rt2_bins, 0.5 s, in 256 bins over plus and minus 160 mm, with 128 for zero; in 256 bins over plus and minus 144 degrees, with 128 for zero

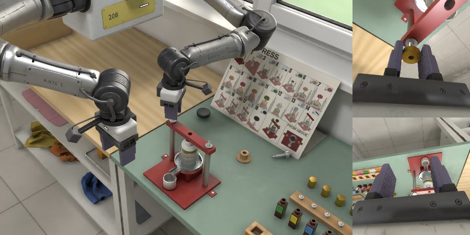R 471 -341 327, 0 0 -100, -100 0 0, 60. L 350 -50 222, 0 0 -100, 50 -87 0, 28. Base. Camera 1067 -728 994, -56 54 -63, 68 73 2

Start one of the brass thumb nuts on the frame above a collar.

0 128 128 128 128 128 128 91 128 128 116 128 128 127 255 128 128 128
